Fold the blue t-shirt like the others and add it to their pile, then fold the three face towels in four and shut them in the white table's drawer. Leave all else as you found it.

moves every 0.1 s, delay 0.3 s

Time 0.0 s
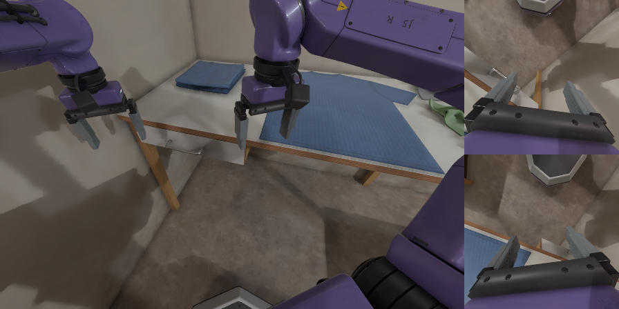C544 R517559324500600500406500466094e593525295 L432566332500600500406500467094e434510248 E480544

hold
R500499500 L500499500
R500496500e500496500 L500496500e500496500
R500492500e500492500 L500492500e500492500
R500486499e500486500 L500486500e500486500
R500482499e500482500 L500482500e500481500
R500477500e500477500 L500477500e500477500
R500473500e500474500 L500473500e500474500
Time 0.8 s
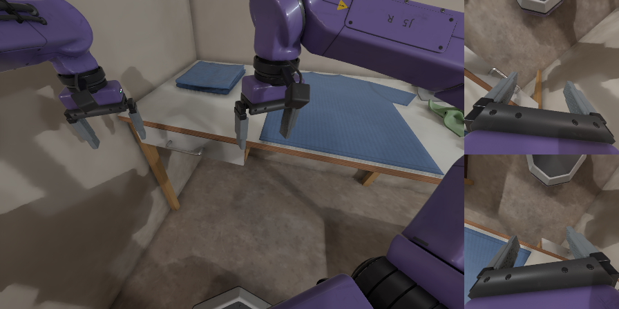C544 R517558324500600500406500466094e593525295 L432566332500600500406500467094e434510248 E480544

R500469500e499471499 L500469500e500473500
R500467500e499471499 L500467500e500472500
R500468500e499471499 L500468499e500472500
R500471500e500472500 L500471499e500472500
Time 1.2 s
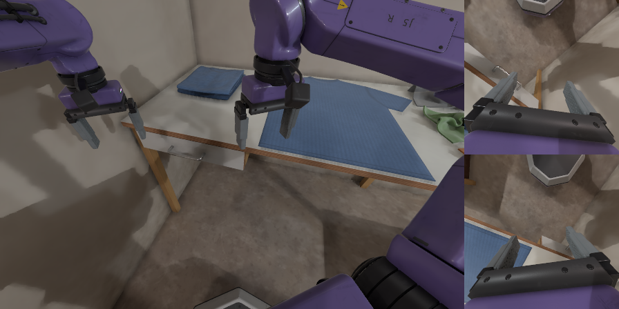C544 R517558324500600500406500466094e593526295 L432566332500600500406500467094e434511248 E480544

R500471500e500472499 L500471500e500472500
R500472500e500472499 L500472500e500472500
R500473500e500472500 L500473500e500473500
R500473500e500473500 L500473500e500473500
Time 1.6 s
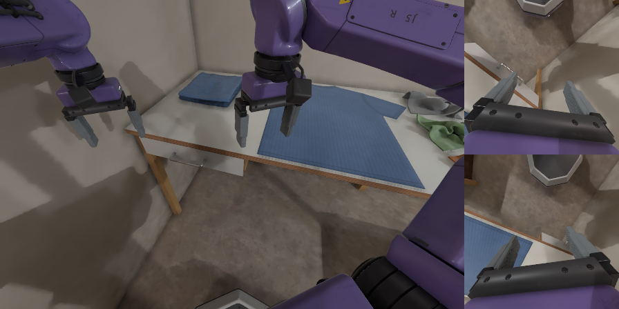C544 R517557324500600500406500466094e592525294 L432565332500600500406500467094e434511248 E480544

R500474500e500473500 L500474500e500473500
R500472500e500473500 L500472500e500473500
R500473500e500473500 L500473500e500473500
R500473499e500473500 L500473500e500473500
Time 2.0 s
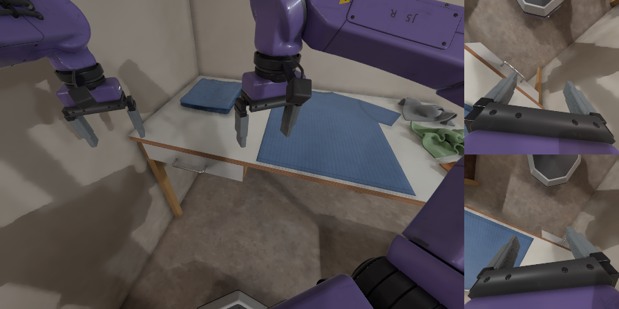C544 R517557324500600500406500466094e592525294 L432564332500600500406500467094e434511248 E480544

R500473500e500473500 L500473500e500473500
R500473500e500473500 L500473500e500473500
R500473500e500473500 L500473500e500473500
R500474500e500473501 L500474500e500473500
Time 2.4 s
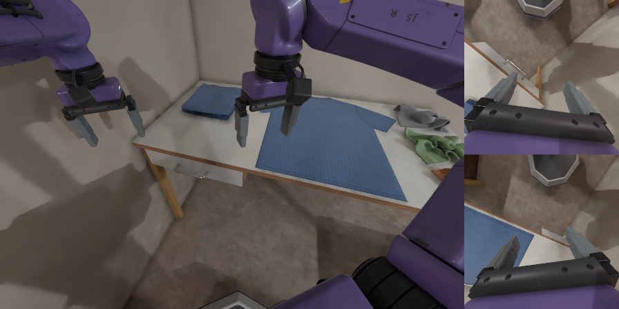C544 R517557324500600500406500466094e592525294 L432564332500600500406500467094e434511248 E480544

R500473500e500473500 L500473500e500473500
R500473500e500473500 L500474499e500473500
R500472500e500473500 L500472500e500473500
R500472499e500473500 L500472500e500473500
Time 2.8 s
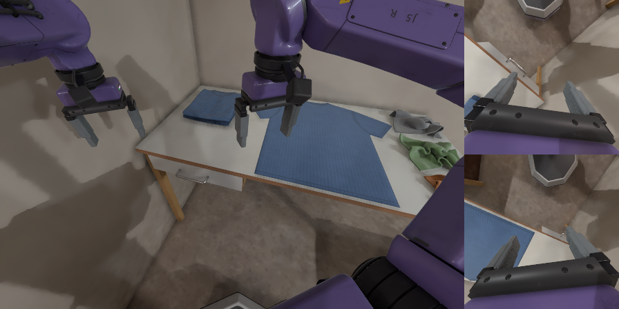C544 R517557324500600500406500466094e592525294 L432564332500600500406500467094e434511248 E480544

R500473499e500473500 L500473500e500473500
R500474500e500473500 L500474500e500473500
R500474500e500473500 L500474499e500473500
R500473500e500473500 L500472500e500473500
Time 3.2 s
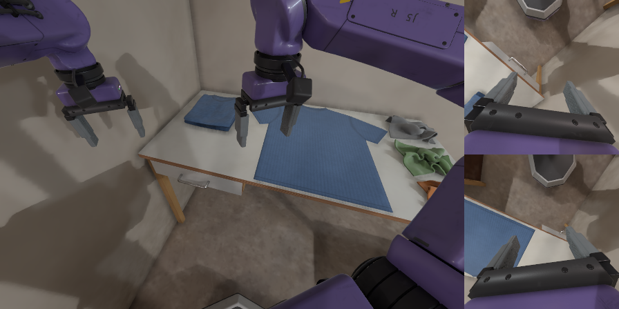C544 R517557324500600500406500466094e592525294 L432564332500600500406500467094e434511248 E480544

R500473500e500473500 L500473500e500473500
R499472500e500473500 L500472500e500473500
R499473500e500473501 L500474500e500473500
R500473500e500473500 L500473500e500473500
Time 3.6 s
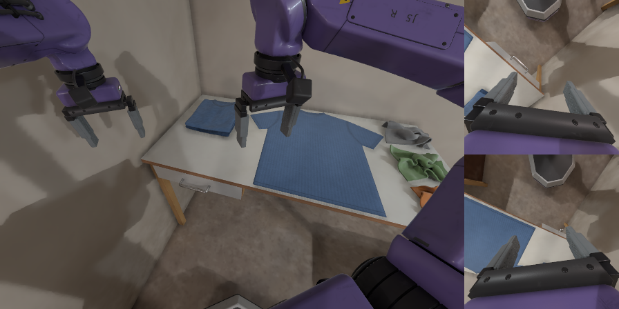C544 R517557324500600500406500466094e592525294 L432564332500600500406500467094e434511248 E480544

R500474500e500473500 L500474500e500473500
R500475500e501474500 L500475500e500473500
R500477500e501475501 L500477499e500473500
R500481499e502478502 L499481499e500475500
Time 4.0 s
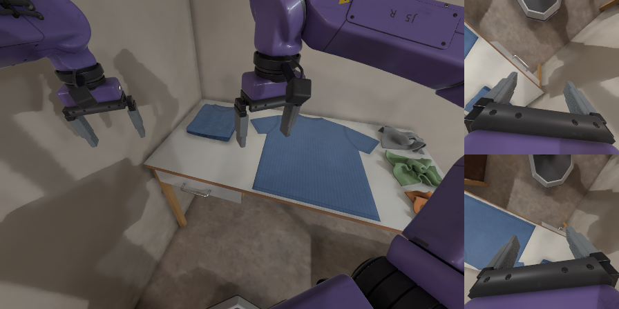C544 R517557324500600500406500466094e592525294 L432565332500600500406500467094e434511248 E480544

R500486500e502484501 L499486500e500481500
R500491500 L500491500e500489500
R500496500
hold
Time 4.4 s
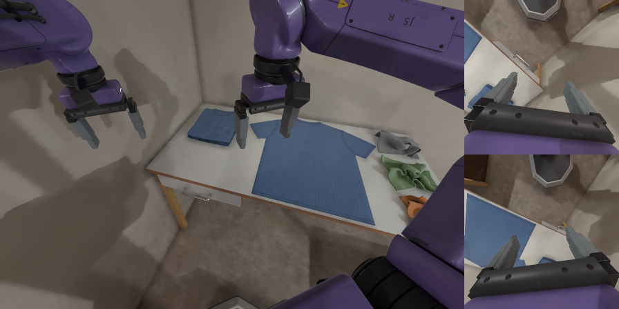C544 R517558324500600500406500466094e592525295 L432566332500600500406500467094e434511248 E480544

hold
hold
B504500498
B512500495
B522500491
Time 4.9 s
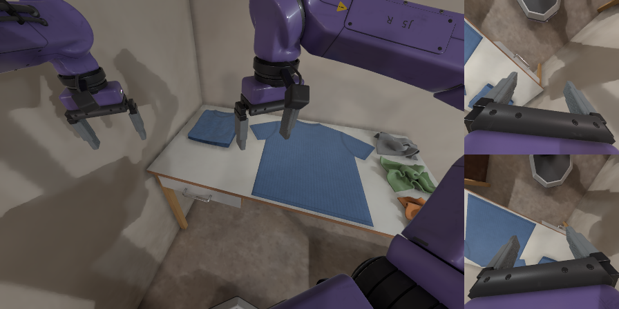C544 R517559324500600500406500466094e593525295 L432566332500600500406500467094e434510248 E480544

B531500487
B540499482
B548499478
B555499476
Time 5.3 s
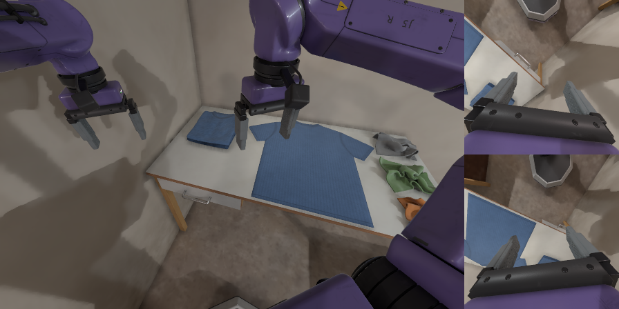C544 R517558324500600501406500466094e592525296 L432566333500600501406500467094e434510250 E480544

R501500501 B562499475
B567498471
B571498469
B573498469
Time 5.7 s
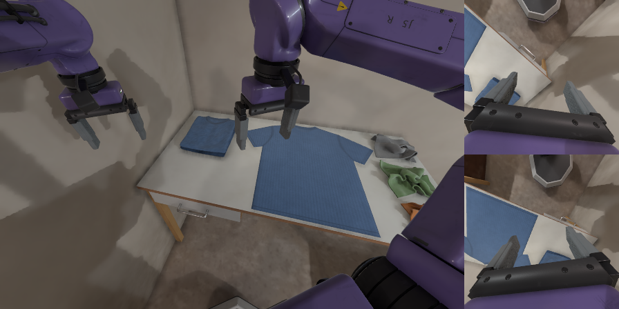C544 R517559324500600500406500466094e593525295 L432566332500600500406500467094e434510249 E480544

L501500501 B575498469
B575498467
B574498468
B571498470
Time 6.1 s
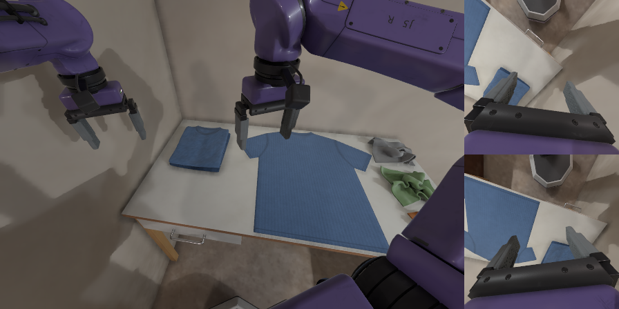C544 R517559324500600500406500466094e593525295 L432566332500600500406500467094e434510248 E480544

B567498471
B562498473
B556498476
B549499480
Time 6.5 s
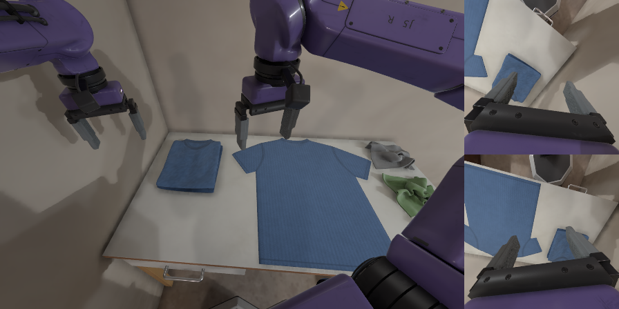C544 R517559324500600500406500466094e593525294 L432566332500600500406500467094e434510248 E480544

B541499484
B532499488
B523499491
B513500496
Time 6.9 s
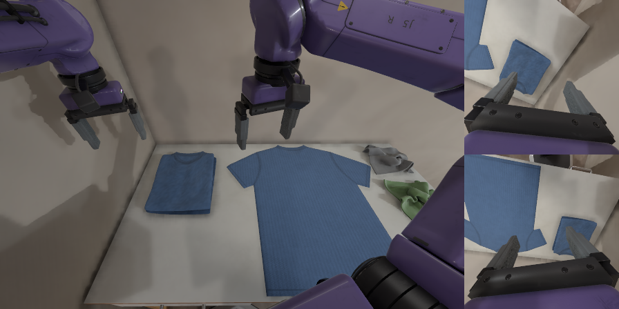C544 R517559324500600500406500466094e593525294 L432566332500600500406500467094e434510248 E480544

hold
hold
R500499497
hold
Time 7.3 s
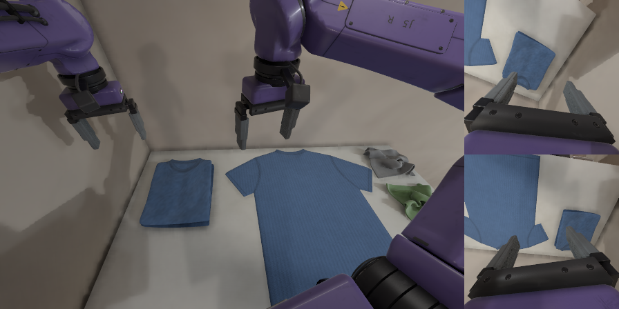C544 R517559323500600500406500466094e593524294 L432566332500600500406500467094e434510247 E480544

hold
hold
L499500500
hold
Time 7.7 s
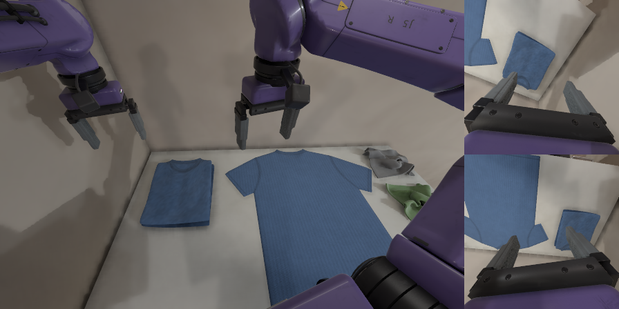C544 R517559324500600500406500466094e593525295 L432566332500600500406500467094e434510249 E480544

hold
hold
hold
hold
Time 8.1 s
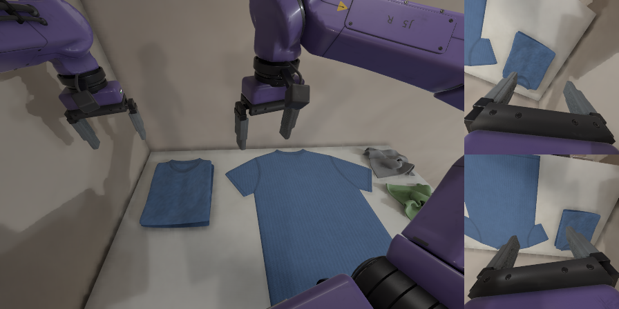C544 R517559324500600500406500466094e593525295 L432566332500600500406500467094e434510248 E480544

B500500496
B500500489
B500500479
B500500470
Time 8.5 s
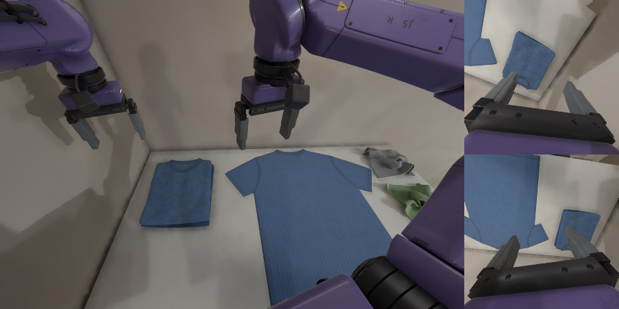C544 R517559324500600500406500466094e593525295 L432566332500600500406500467094e434510248 E480544

R502500500 L502500501 B500500461
B500500453
B500500445
B500500438
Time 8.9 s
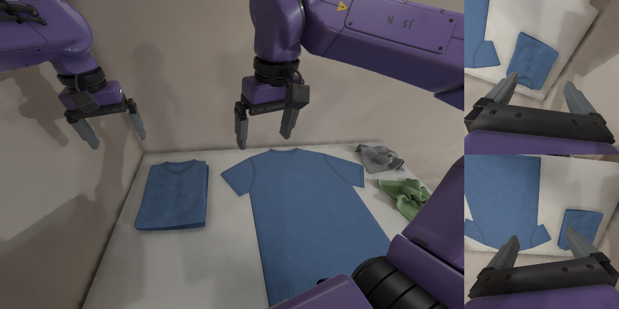C544 R517559324500600500406500466094e593525295 L432566332500600500406500467094e434510248 E480544

L501499500 B500500432
R501500500 B500500426
B500500421
L501500500 B500500417
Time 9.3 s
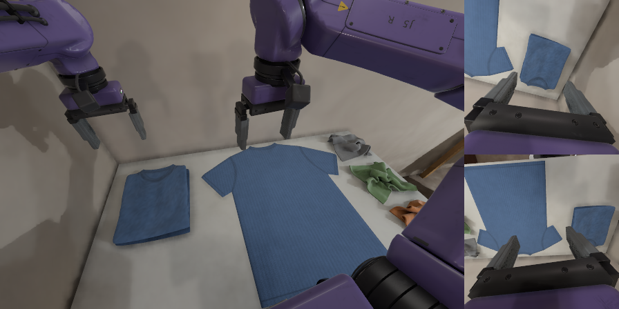C544 R517559324500600500406500466094e593525295 L432566332500600500406500467094e434510248 E480544

B500500414
B500500412
B500500411
B500500411
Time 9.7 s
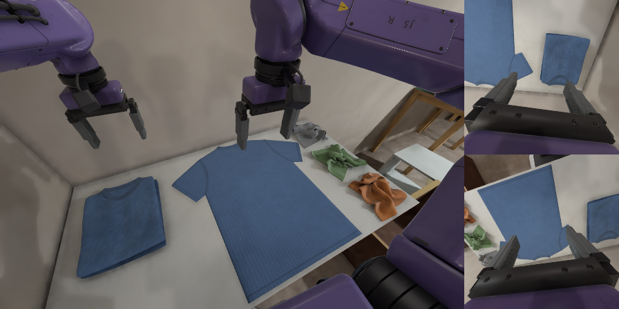C544 R517559324500600500406500466094e593525294 L432566333500600500406500467094e434510248 E480544

B500500412
B500500413
B500500416
B500500420
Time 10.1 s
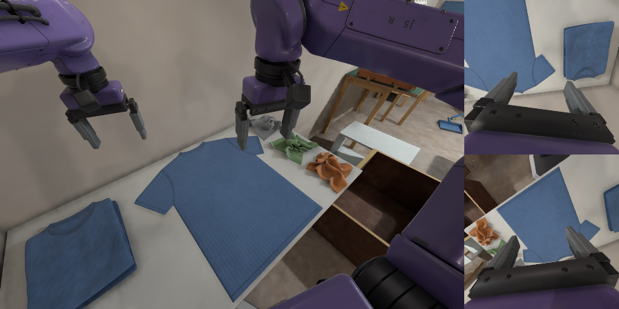C544 R517559324500600500406500466094e593525294 L432566333500600500406500467094e434510249 E480544

B500500425
B500500431
B500500437
B500500444
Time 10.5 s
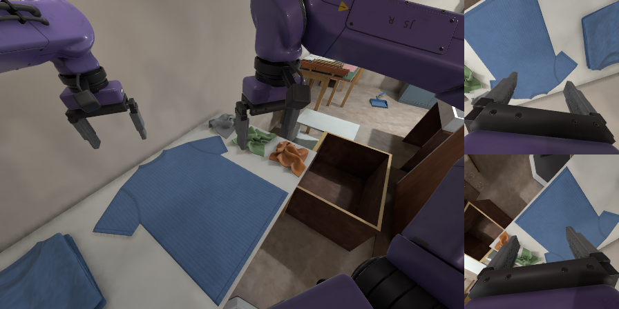C544 R517559324500600500406500466094e593525294 L432566333500600500406500467094e434510249 E480544

L499500499 B500500451
B500500460
B499500469
B499500478
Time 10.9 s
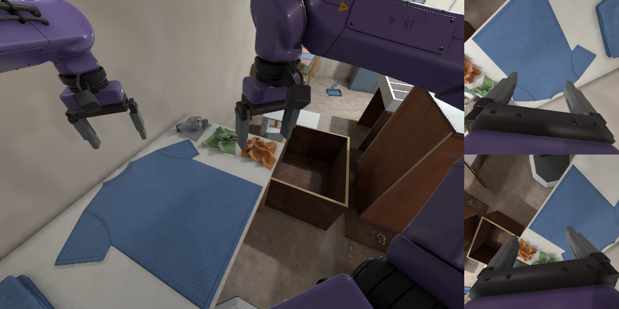C544 R517559324500600500406500466094e593525295 L432566333500600500406500467094e434510249 E480544

L498500499 B500500487
R498499499
hold
hold
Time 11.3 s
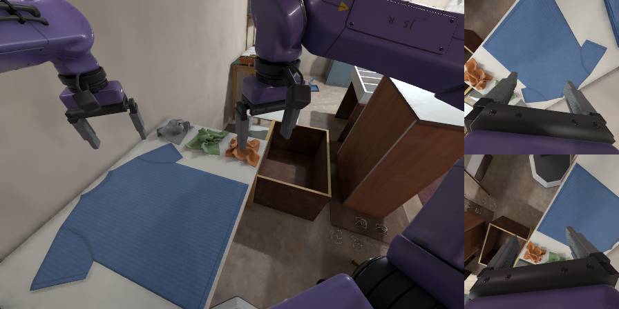C544 R517559324500600500406500466094e593525294 L432566332500600500406500467094e434510248 E480544

hold
hold
hold
hold
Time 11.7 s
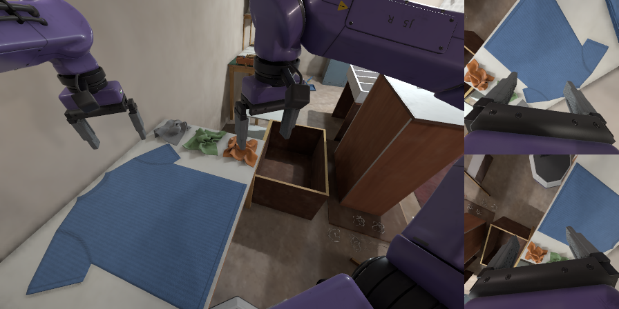C544 R517559324500600500406500466094e593524294 L432566332500600500406500467094e434510248 E480544

hold
E505501
E525507
E557515
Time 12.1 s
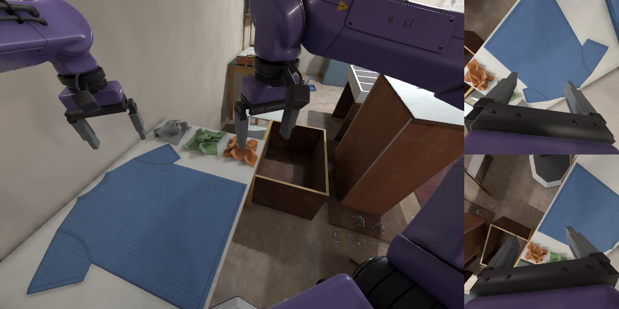C544 R517559324500600500406500466094e593524295 L432566332500600500406500467094e434510248 E480544

E592525
E620532
E634536
E630535
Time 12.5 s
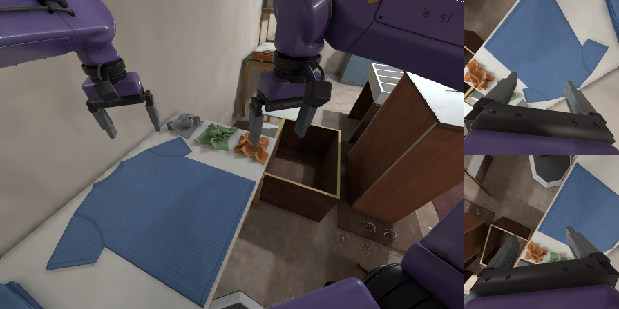C546 R528558321500600500402500478094e600524284 L444566340500600500402500478094e437509257 E487546

E609529
E574520
hold
hold
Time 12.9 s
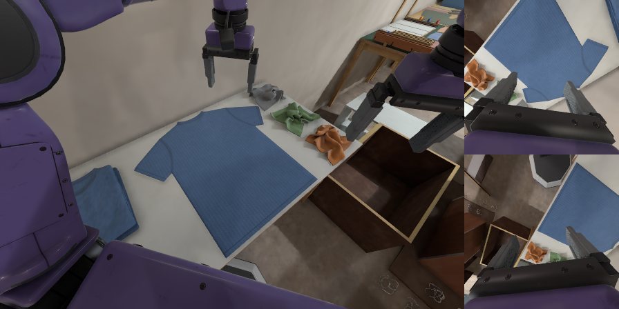C554 R569555297500600500405500530094e613521229 L506563355500600500405500530094e458507287 E517554

hold
hold
hold
hold
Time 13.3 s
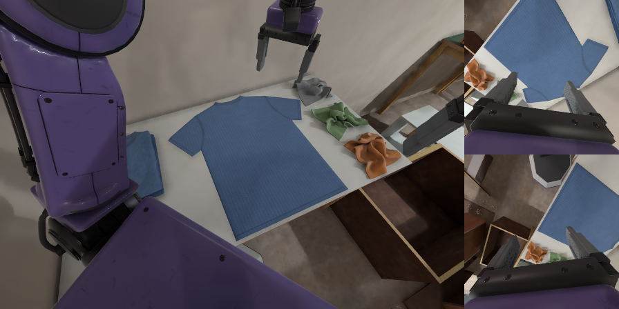C557 R580555284500600500412500547094e610520208 L530562353500600500412500548094e469506295 E528557

R495506501500498500500e504505504 L490504504501498500500
R489513502500497500494e508509509 L478510508501496500494
R480523503500494500500e509511513 L462518514502493499500
R473530504500492500496 L450524518503490499490
R468536504500490500500 L443529521504489499500
R466538503500490500496 L441531520504488500496
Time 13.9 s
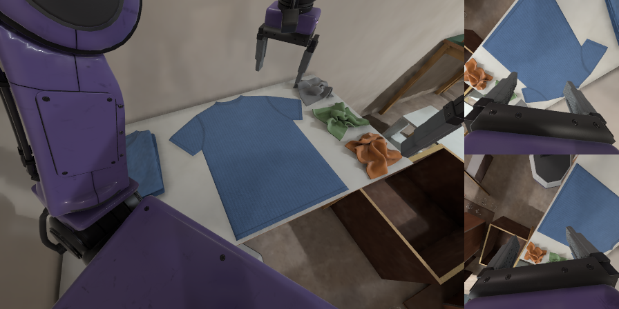C557 R579556284500600500411500546088e610522209 L528563354500600501411500546094e468505295 E529557

R466540502500490500500 L443533520504488500500
R467541502500490501496 L445534519504488500496
R467542502500490501500 L447536518505488499500
R467543502501490501496 L448537517505488499496
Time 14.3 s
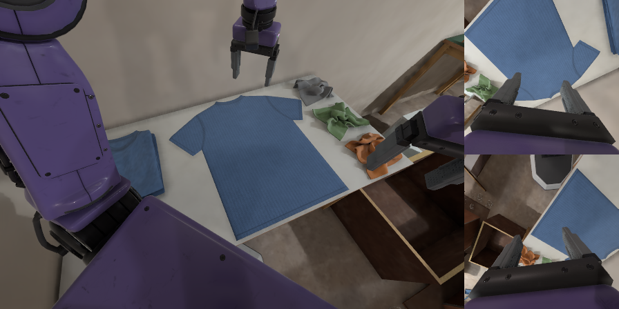C557 R570567285501600500407501537080e613524214 L511572360501600504407499536080e459502293 E529557

R466544501501490501500 L449539516504488499500
R466544500501490501496 L450539516504488500496
R467545500500491500500 L452540515504488500500
R467546499500491500496 L454541514505488500496
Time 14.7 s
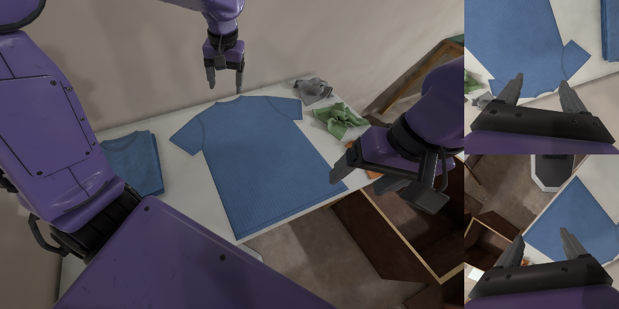C557 R559581286501600500404501527072e613526222 L493584366501600509403499522072e452502293 E529557

R466547499500490500500 L455542513505488500500
R466547499500490501496 L456543512505488500496
R466548498500490501500 L458544511504488499500
R466548498501490501497 L460545510504489499497
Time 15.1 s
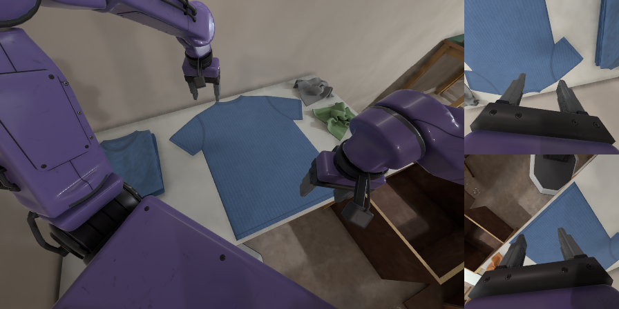C557 R548596286501600500401501516064e611528232 L477597371500599514400499508064e449503296 E529557

R466550497501488501500 L462546509503489500500
R466550497501486500496 L463547508502489500496
R466552496500485500500 L464549508501488500500
R465553496500485500497 L465551508500488500497
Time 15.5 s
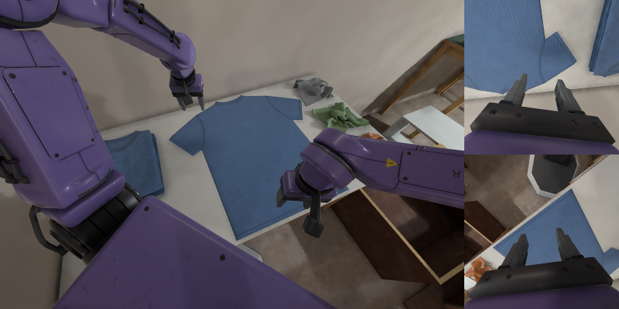C557 R537611285500600499400501505057e606531245 L462612375499598518400500495057e447505302 E529557

R465554496500485501500 L466553507500488500500
R464555495501484501497 L468555506500488500497
R465556494501484501500 L470557505501489500500
R466556494501485500500 L473556504501489501500
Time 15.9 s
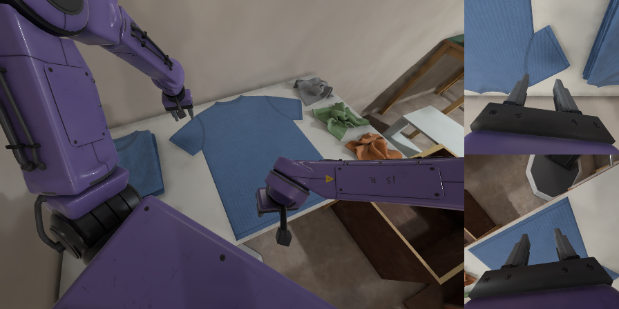C557 R525628284501600499401501489050e597537260 L450628378497598519402500482050e446512311 E529557

R471549495501487500500 L477549503501491501500
R477539496500490500500 L482539502500492501500
R486524498 L490523501500495500500
R493511498500497501497 L496511500500498500497
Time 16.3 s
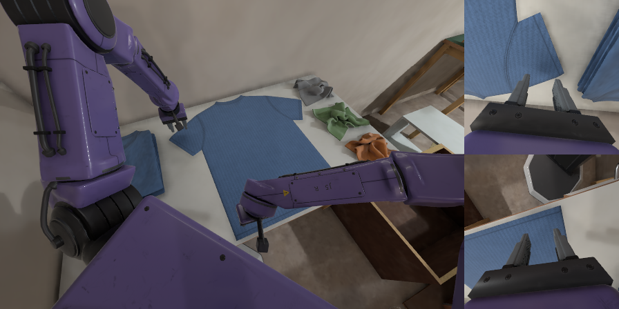C557 R514646282500600500404500471047e584547272 L440647380494598519405500469047e445523323 E529557

R498503499501499501497 L500502500501499500497
L501500499501500500497
R501500500
L500500500
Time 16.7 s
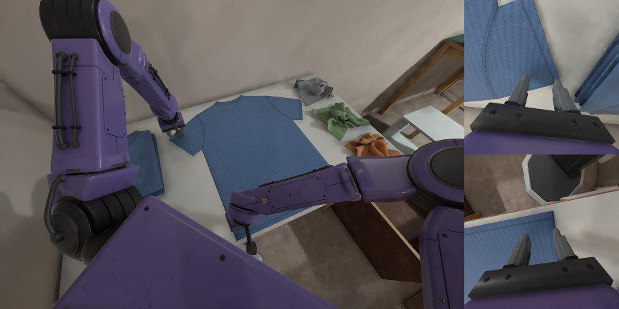C557 R508657281500600499407500463044e577554277 L435657380492598518407500462047e445530328 E529557

hold
hold
hold
R501502499 L499502500
